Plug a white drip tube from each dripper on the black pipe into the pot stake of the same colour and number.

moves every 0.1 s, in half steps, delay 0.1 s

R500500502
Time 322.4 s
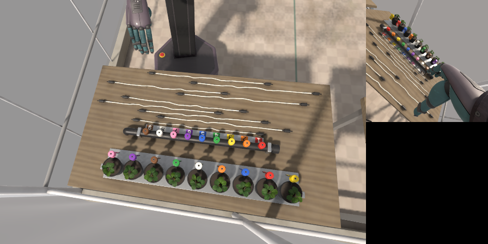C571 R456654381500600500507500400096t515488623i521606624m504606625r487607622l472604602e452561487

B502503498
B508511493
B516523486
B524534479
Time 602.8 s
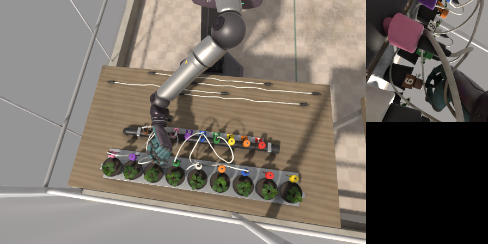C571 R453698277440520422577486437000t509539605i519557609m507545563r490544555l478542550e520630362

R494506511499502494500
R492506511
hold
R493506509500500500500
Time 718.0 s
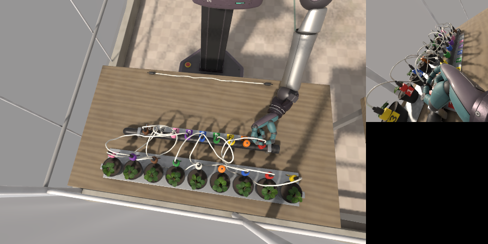C571 R559709292500520402400498499000t519537605i519558607m506545563r490544555l478542551e591633397

hold
Ri507473475e495498493
Re487490482
Re482484477
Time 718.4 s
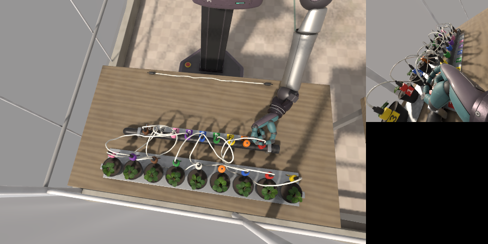C571 R559709292500520402400498499000t519538606i519559607m506545563r490544555l478542551e590632396

R501504506500500502500
R503506506501500508500
R503510506502500510500
R503518504502502512500
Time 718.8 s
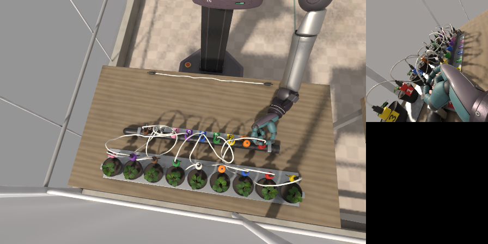C571 R560709292499521402400494500000t520538605i519559607m506545563r490544555l478542551e589632394

R503524504502512510500
R503526504502524510500
R505528505501536506500t502525479i507473478
R505526505503542506500
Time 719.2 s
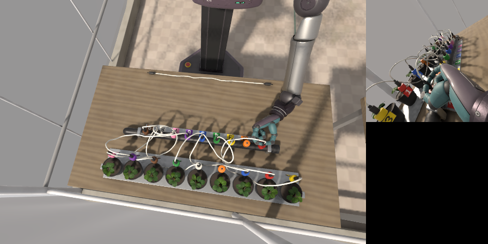C571 R560711292487520403401488511000t522539605i519560607m506545563r490544555l478542551e585637391

R505526503502546502500
R505520503502546500500
R501518506502534498500
hold
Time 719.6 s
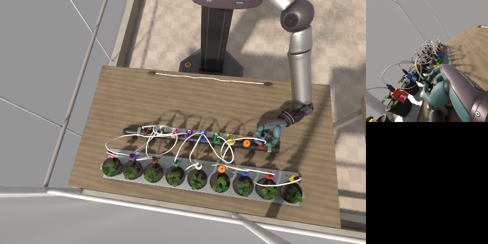C571 R559712292461520410408487537000t523541604i518561607m506545563r490544555l478542551e577648386

hold
hold
hold
R499510506
R499504504
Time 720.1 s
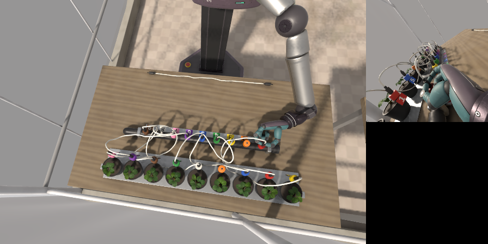C571 R559712292460521411408487537000t523541604i518561607m506545563r490544555l478542551e576649385

R498498502
R498492502
hold
hold
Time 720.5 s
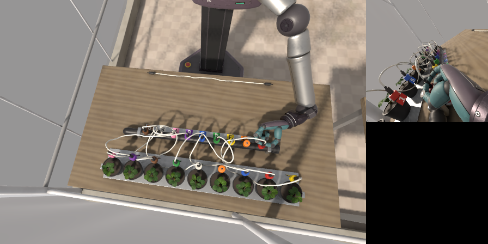C571 R559712292460521411408487537000t522541604i518561607m506545563r490544555l478542551e577648385

Rt500520485i506473482m500501499
Rt499516488i505476485m500501498r500501498l500501499
Rt499513491i504480488
Rt499510494i503484492r500500499
Rt500504498i501495498m500500501r500500501l500499501
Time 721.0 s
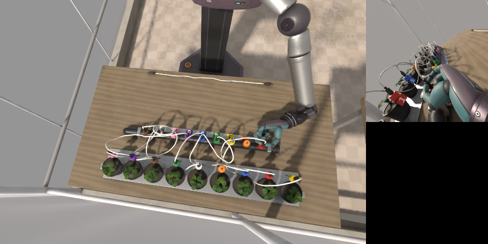C571 R559712292460521411408487538000t522539604i518560608m506546561r490544554l477543550e577647385

R500498500t500500499i499501500
R498500500t500498500i499503500r500500501
Rt500496501i499504499
Rt498491502i499504499m500499505r500499502l500500503
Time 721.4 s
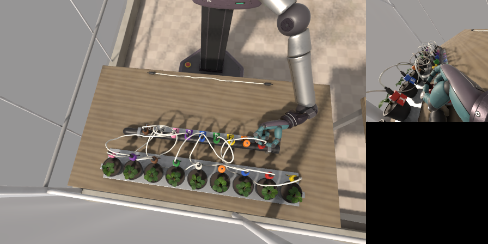C571 R559712292460521411408487538002t522538604i518563608m506546562r490544555l477542551e577648385

Rt497491502m500499506r500498503l501498505
Rt497495501i500499500m500498508r500498505l502497505
Rm500499507r500498507l501498505
Rl500501503
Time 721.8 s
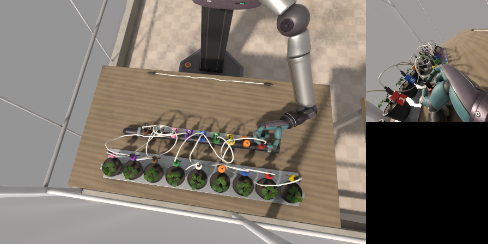C571 R559712292460521411408487538010t519529606i517565608m506544569r490542560l478539556e577648385

R501496506t499500500m500500503r500499505l500500503
R505492519m500500502r500500502
R514484534500498502500r500500502l501500501
R519474546509488505500l501500501
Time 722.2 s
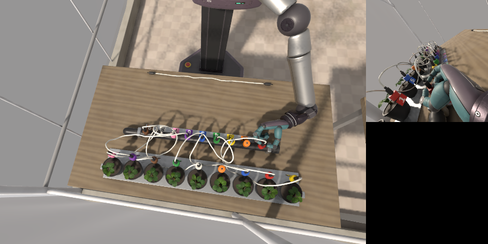C571 R560711293460521411408487538009t518530606i518564608m506543574r490540565l478539559e579645386

R521464553517474507500e563396541
R519460566526460510500e572376557
R515464581532452511500
R506478590534448513500
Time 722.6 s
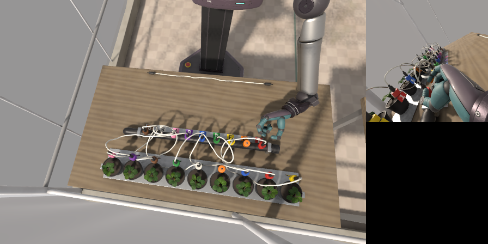C571 R564706302475529408404480520009t518530606i518564608m506543574r490541566l479539560e590625395

R499492593537446514500
R493504594537446514500
R491508597537446516500e539450581
R491512599535446515500
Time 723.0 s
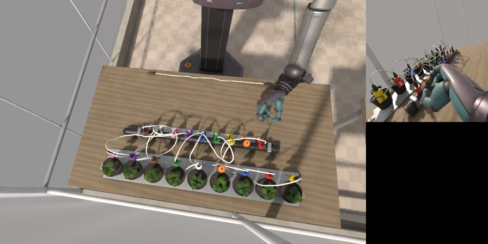C571 R566705318502547412406471483009t518530606i518564608m506543574r490541566l479539560e598612408

R491510599535446515500
R491510599537448514500
R491510597537448516500
R491512597537446516500
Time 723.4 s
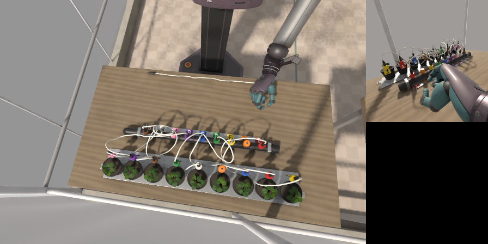C571 R566708335523566428420471448009t518529606i518564608m506543574r490541566l479539560e601606419

R493512596537444514500
R495512596536444512500
R497512594536444512500e483470482
R498514591537444514500
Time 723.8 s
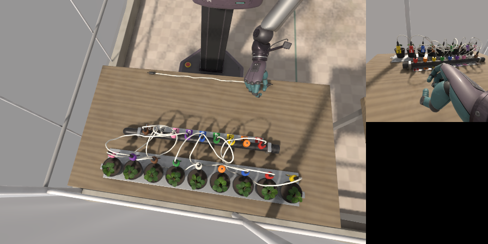C571 R565711355536583458448480417009t518529606i518564608m506543574r490541566l479539560e599601418

R501514585535446515500
R505518572530452511500
R511524557526460508500
R515528534519472505500
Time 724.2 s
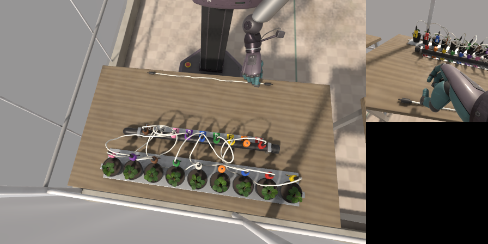C571 R566714368538591482473493404009t518529606i518564608m506543574r490541566l479539560e597597414

R519528515513480504500e501510492
R515520504
hold
hold
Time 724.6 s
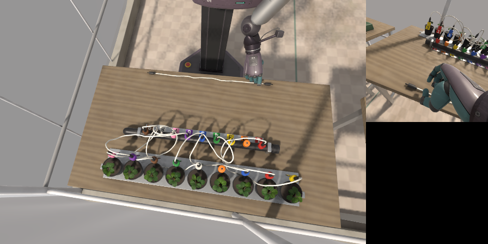C571 R569719371537593494484500401009t518529606i518564608m506543574r490541566l479539560e597599413

R498500500
hold
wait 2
R514510500
R528522498
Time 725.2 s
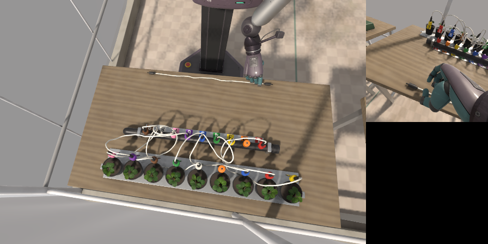C571 R569719371537593494484500401009t518529606i518564608m506543574r490541566l479539560e597599413

R544536495502500500500
R545540493
R536538494
R522534497e514530512
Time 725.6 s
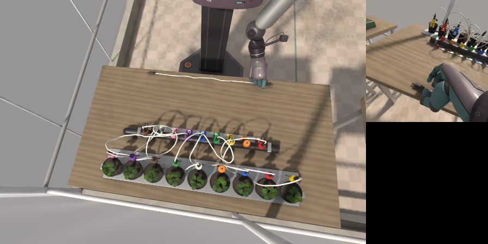C571 R576725370537593494484500401009t518529606i518564608m506543574r490541566l479539560e599603415

R508530501
R502524502
R500516502
hold
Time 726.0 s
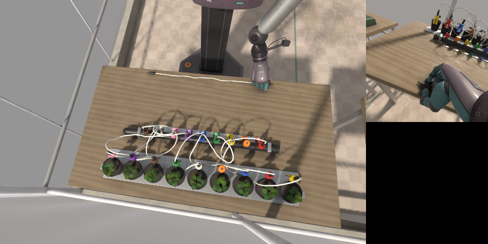C571 R578730369537593494484501401009t518529606i518564608m506543574r490541566l479539560e600608416

hold
hold
Rt500505501i501496501
hold
Ri500496500
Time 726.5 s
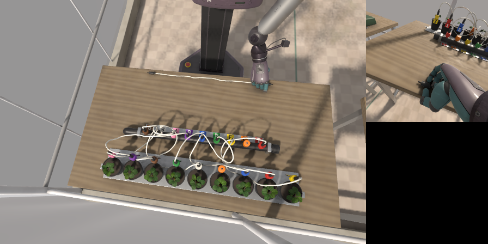C571 R578730369537593494484500401007t518531606i518563608m506543574r490541566l479539560e600608416

Rt499502500i500495500
Ri500495500
Rt499498500i500500501
Rt501510494i502491494m500500499r500500498l500500498
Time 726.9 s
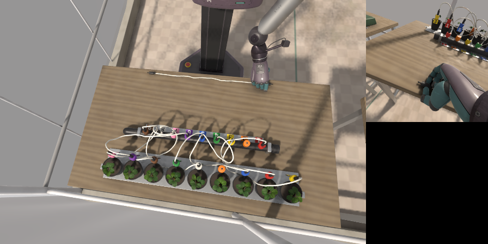C571 R578730369537593494484500401002t518533606i518558608m506543574r490541566l479539560e600608416

Rt502521486i504481486m500500497r500500497l500500497
Rt504528479i506475479l501500497
Rt504526481i506476481m500500497r500500497l501501497
Rt503526482i505475482m500500497r500500497
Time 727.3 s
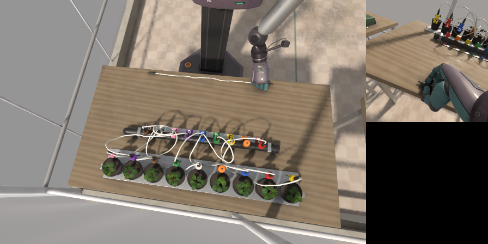C571 R578731369537593494484500401000t519537604i519557606m507544571r490540563l479539557e600608416

Ri506475482m500500497l500500498
Rt503526481i506474480m500500497r500500497l500500498
Rm500500497l500500498
Rm500500497r500501497l500501498
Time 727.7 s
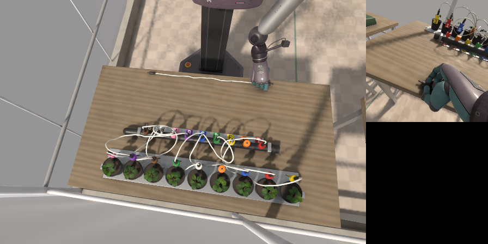C571 R578731369537593494484500401000t519537605i519558606m507544567r490540560l479540554e600608416

hold
Rm500500497r500501498l500501498e491494483
Re475482457
Re457472430
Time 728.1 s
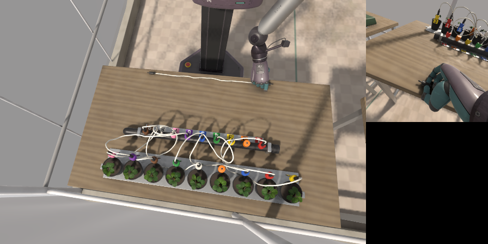C571 R578731369537593494484500401000t519537605i519558606m507544564r490541557l478541552e599607413

Rm500501499r499501499l500501499e444468418
Re438472415
Re432476416
Re426480417
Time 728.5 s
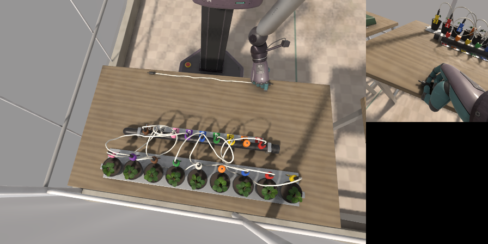C571 R578731369537593494484500401000t519537605i519558606m507545563r490542556l478542551e589602400

Re422482419
R498500500500498500500e419490424
R498496500e427486437
R498484500e450480465
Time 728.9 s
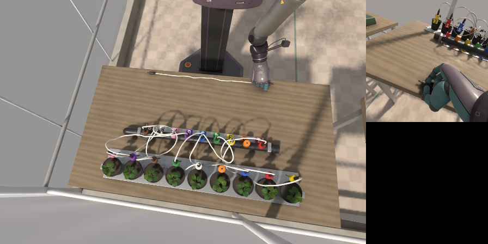C571 R578731369537593494484500401000t519537605i519558606m507545563r490542556l478542551e576599387

R495472497e470470489
R493464493t503523484i506475482r500501499e480462501
R488462486499498504500t503520487i505478485m500501498r500501498l500501499
R481460473496496511500t502516491i504482489l500501498
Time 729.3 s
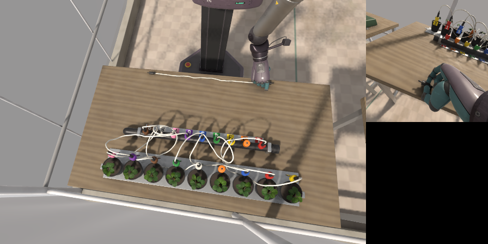C571 R577726368536593494485500401000t519537605i519557607m507545562r490543556l478542551e572593386

R473452458491490520500t501512493i503485491r500501498
R462442441486486528500t501511494i503486492r500501500l500499500
R454434424485482535500
R448426415484482539500t501512493m500500501r500500501l501499501
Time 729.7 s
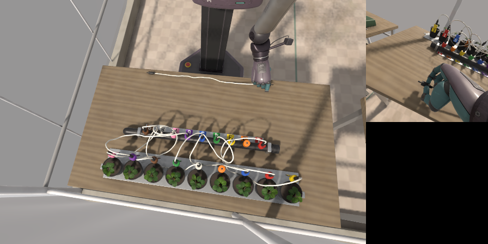C571 R572718360525596491491493401000t519536605i519557607m507546561r490544554l477543549e571583391

R447424409482480539500t501513493m500500502l501500501
R445422407482480539500t501514492i503485491
R445422407482480541500t502517490i504483489
R443422406480480542500t502520488i504480486
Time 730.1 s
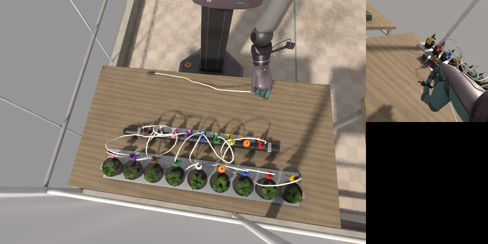C571 R562705344504598483506483402000t519536605i519557607m507546562r490543555l478542550e569574397

R443422408480480542500t503523485i505478483e509480531
R443424408480480540500t503525482i506476481e510488523
R443424410482480541500t504528480i506474478e509494517
R441426408481480544500
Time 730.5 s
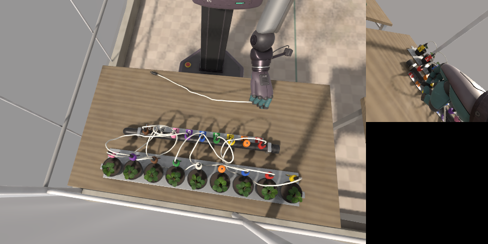C571 R552692327483594471523475406000t519536605i519557607m507546563r490543555l478542550e570571402

R441430406479478546500t504527480
R440436404479478546500
R436444403479478546500
R433454399482480539500
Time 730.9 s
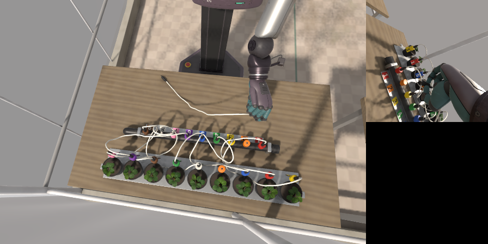C571 R541680309463583457542474413000t519537605i519557607m507546563r490543555l478542550e571573400

R429468396484482537500
R426486392481482535500
R424502392482480537500
R424510392480480540500
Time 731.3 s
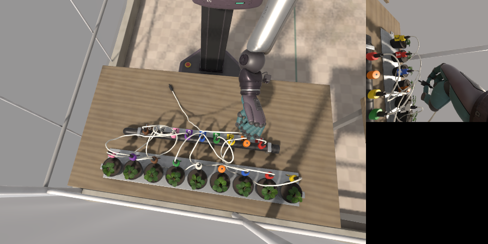C571 R529675290452568445557476421000t519537605i519557607m507546563r490543555l478542550e568583389

R427516396480478542500e487610429
R430530400479478546500
R445550422479478546500
R471576458480480540500
